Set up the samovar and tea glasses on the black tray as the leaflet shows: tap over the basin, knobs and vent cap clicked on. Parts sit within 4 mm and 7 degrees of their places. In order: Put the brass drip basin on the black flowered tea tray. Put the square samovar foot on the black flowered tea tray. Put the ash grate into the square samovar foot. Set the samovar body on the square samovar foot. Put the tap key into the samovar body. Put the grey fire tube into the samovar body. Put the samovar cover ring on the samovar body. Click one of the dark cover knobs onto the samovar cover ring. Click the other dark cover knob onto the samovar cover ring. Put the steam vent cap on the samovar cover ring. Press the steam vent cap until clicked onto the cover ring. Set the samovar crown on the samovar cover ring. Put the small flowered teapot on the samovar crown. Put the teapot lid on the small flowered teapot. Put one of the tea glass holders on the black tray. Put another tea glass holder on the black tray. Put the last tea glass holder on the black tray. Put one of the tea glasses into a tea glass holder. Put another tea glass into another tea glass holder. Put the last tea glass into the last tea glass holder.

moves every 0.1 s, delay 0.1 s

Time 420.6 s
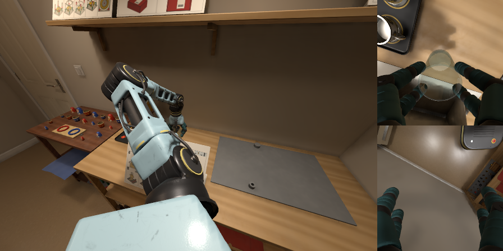C536 R595561124500600500479500598112t519434631i519566631m481566631r481434631e520516113 L483621396500600501600500503039t519528630i519472630m481473631r481527630e456528335 E578536

L497497500i501522493m501521494r501479494
L491492503i501522493m501521494r501479494
L480489507i501522493m501521494r501479494
L465491513i501522493m501521494r501479494
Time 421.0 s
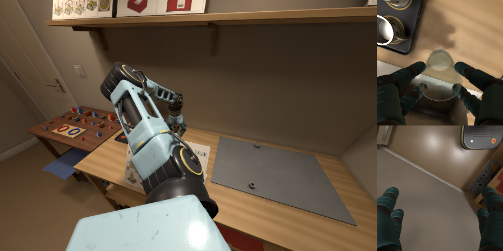C536 R595561124500600500479500598112t519434631i519566631m481566631r481434631e520516112 L481620397500600501600500503039t519528630i519472630m481473631r481527630e456528334 E578536

L451495517i501522493m501521494r501479494
L442501521i501522493m501521494r502479494
L439505523i501522493m502521494r502479494
L440510523i502522493m502521494r502479494
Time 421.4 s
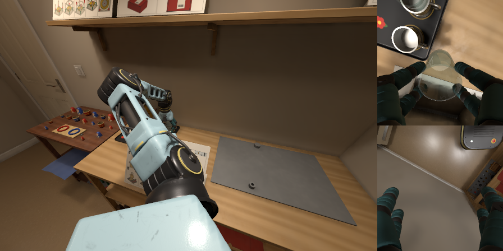C536 R595561124500600500479500598112t519434631i519566631m481566631r481434631e520516113 L465618403500600500600500503039t519528630i519472630m481473631r481527630e454530334 E578536

L446513521i502522493m502521494r502479494
L457516516i502522493m502521494r502479494
L471516511i502522493m502521494r502479494
L484511506i502522493m502521494r502479494
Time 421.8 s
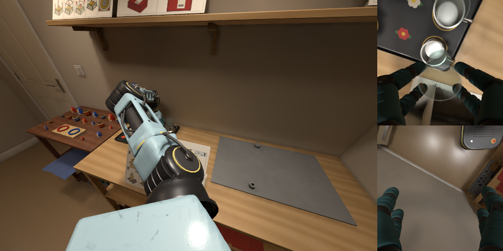C536 R595561124500600500479500598112t519434631i519566631m481566631r481434631e520516112 L448623409501600500600499503039t519528630i519472630m481473631r481527630e453540337 E578536

Li502522493m502521494r502479494
Li502522493m502521494r502479494
Li502522493m502521494r502479494
Li502522493m502521494r502479494
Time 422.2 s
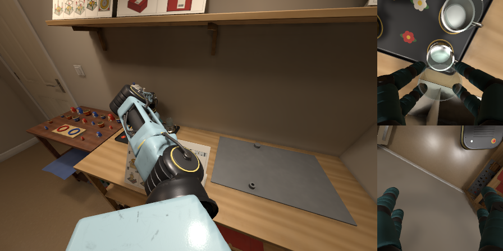C536 R595561124500600500479500598112t519434631i519566631m481566631r481434631e520516112 L445625411500600500600500503039t519528630i519472630m481473631r481527630e454544339 E578536

Li502522493m502521494r502479494
Li502522493m502521494r502479494
Li502522493m502521494r502479494
L501499499i502522493m502521494r502479494
Li502522493m502521494r502479494
Li502522493m502521494r502479494
Li502522493m502521494r502479494
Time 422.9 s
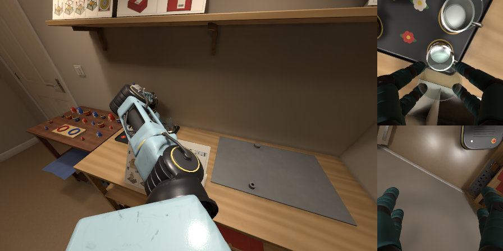C536 R595561124500600500479500598112t519434631i519566631m481566631r481434631e520516112 L445626411500600501600500503039t519528630i519472630m481473631r481527630e454544339 E578536

Li502522493m502521494r502479494
Li502522493m502521494r502479494
Li502522493m502521494r502479494
L500501499i502522493m502521494r502479494
L500504499i502522493m502521494r502479494
L500508499500501500500i502522493m502521494r502479494
L500511499i502522493m502521494r502479494
L500515499i502522493m502521494r502479494
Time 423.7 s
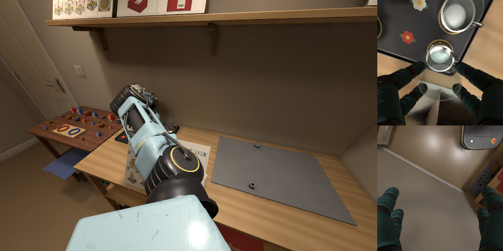C536 R595561124500600500479500598112t519434631i519566631m481566631r481434631e520516113 L445626411500600501600500503039t519528630i519472630m481473631r481527630e454544339 E578536

L500518499i502522493m502521494r502479494
L500520499i502522493m502521494r502479494
L500520499i502522493m502521494r502479494
L500518499i502522493m502521494r502479494
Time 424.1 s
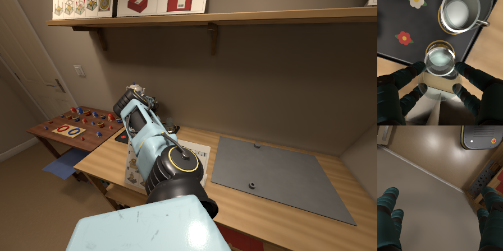C536 R595561124500600500479500598112t519434631i519566631m481566631r481434631e520516112 L445633410500600500600500502039t519528630i519472630m481473631r481527630e455548341 E578536

L500516500i502522493m502521493r502479494
L500510500i502522493m502521493r502479494
L500505499i502522493m502521494r502479494
Li502522493m502521494r502479494
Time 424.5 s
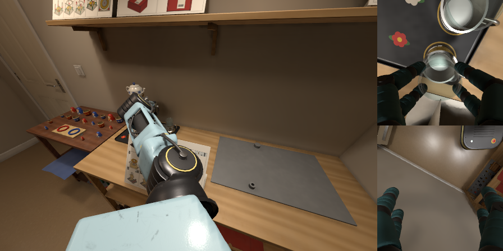C536 R595561124500600500479500598112t519434631i519566631m481566631r481434631e520516112 L445639410500600500600500502039t519528630i519472630m481473631r481527630e457551342 E578536

Li502522493m502521494r502479494
Li502522493m502521494r502479494
L500499500i502522493m502521494r502479494
Li502522493m502521494r502479494
Li502522493m502521494r502479494
Lt500491498i501515496m501514496r501486497
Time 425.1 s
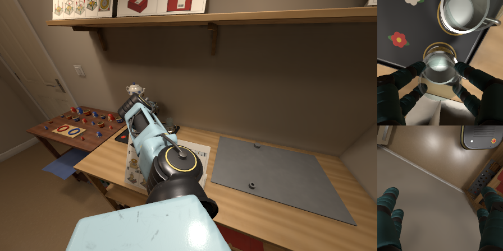C536 R595561124500600500479500598112t519434631i519566631m481566631r481434631e520516112 L446640411500600501600500502039t519528630i519472630m481473631r481527630e457552342 E578536

Lt500498499i500504499m500503499r500497499
Lt500502500i500498500m500498500r500502500
Lt500503500i500497500m500496500r500503500
Lt500506500i500494500m500493500r500507500
Lt500511500i500489500m500489500r500511500
Lr500510500
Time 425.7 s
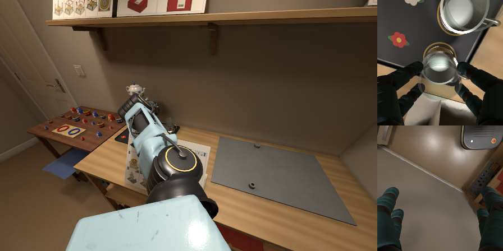C536 R595561124500600500479500598112t519434631i519566631m481566631r481434631e520516112 L446639411500600501600500502049t519533630i519468630m481468631r481532631e457552342 E578536

Lt500505500i500494500m500494500r500506500
Lt500501500i500498500m500498500
Lt500499501
L500496499
L500486499
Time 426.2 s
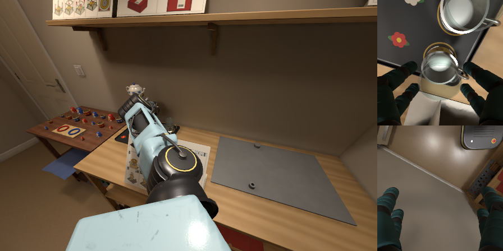C536 R595561124500600500479500598112t519434631i519566631m481566631r481434631e520516113 L446639411500600501600500502063t519539631i519460631m481461631r481539631e457552342 E578536

L499477499500497500500
L497475499502491500500
L494478498503484500500
L490481498504480500500
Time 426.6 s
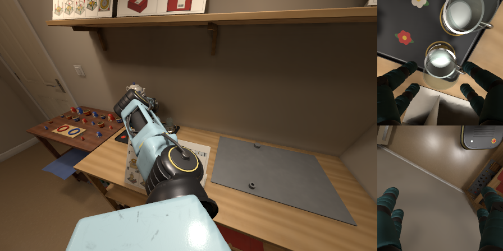C536 R595561124500600500479500598112t519434631i519566631m481566631r481434631e520516112 L445633411500600502600500508062t519539631i519460631m481461631r481539631e455548341 E578536

L486481499504478501500
L481479499504477501500
L478478499504477501500
L476477498504477502500e492489491
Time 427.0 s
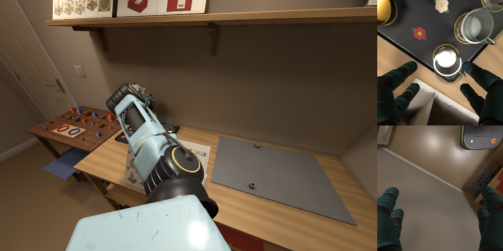C536 R595561124500600500479500598112t519434631i519566631m481566631r481434631e520516113 L440626410498600506594500534062t519539631i519460631m481461631r481539631e453542338 E578536

L476477498504477502500e494488491
L477477497504477502500
L478477497504477503500
L479477497504478503500
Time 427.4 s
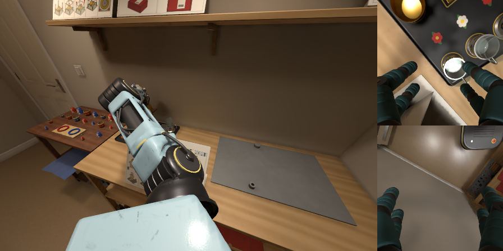C536 R595561124500600500479500598112t519434631i519566631m481566631r481434631e520516113 L432618410493599510581500558062t519539631i519460631m481461631r481539631e451538335 E578536

L480477496503478503500
L480475495503477503500
L480474494503477504500
L480472492503477504500
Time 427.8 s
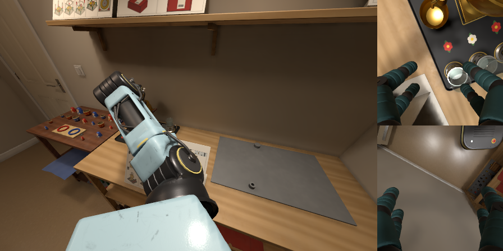C536 R595561124500600500479500598112t519434631i519566631m481566631r481434631e520516113 L424610409487599511563500578062t519539631i519460631m481461631r481539631e451533333 E578536

L480471491502477504500
L480470490502477504500
L480472490502478504500
L482475490501478504500
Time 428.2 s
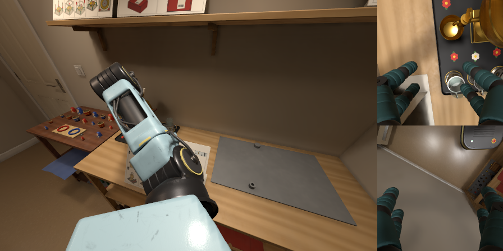C536 R595561124500600500479500598112t519434631i519566631m481566631r481434631e520516113 L417601406479597509539500592062t519539631i519460631m481461631r481539631e453527331 E578536

L485481492501477504500
L489489494500477505500
L493495496500480505500
L497499498500487503500
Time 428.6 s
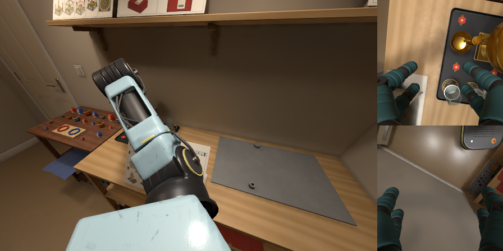C536 R595561124500600500479500598112t519434631i519566631m481566631r481434631e520516113 L412595403473596504513500599062t519539631i519460631m481461631r481539631e455525332 E578536

hold
hold
hold
hold
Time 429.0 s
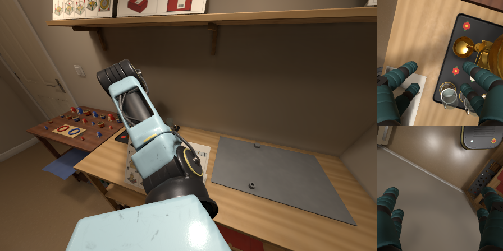C536 R595561124500600500479500598112t519434631i519566631m481566631r481434631e520516113 L412595403471596501505500600062t519539631i519460631m481461631r481539631e457525333 E578536

hold
hold
hold
hold
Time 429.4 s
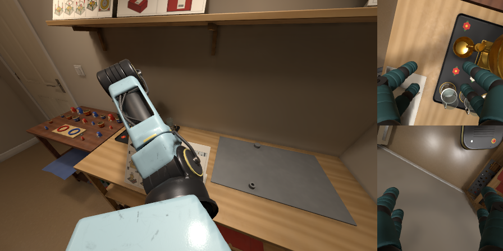C536 R595561124500600500479500598112t519434631i519566631m481566631r481434631e520516113 L412595403471596501505500600062t519539631i519460631m481461631r481539631e457525333 E578536

hold
L500499499
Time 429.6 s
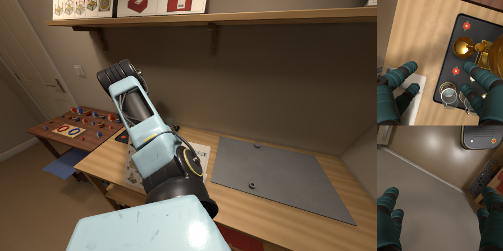C536 R595561124500600500479500598112t519434631i519566631m481566631r481434631e520516113 L412595403471596501505500600062t519539631i519460631m481461631r481539631e457525333 E578536

done
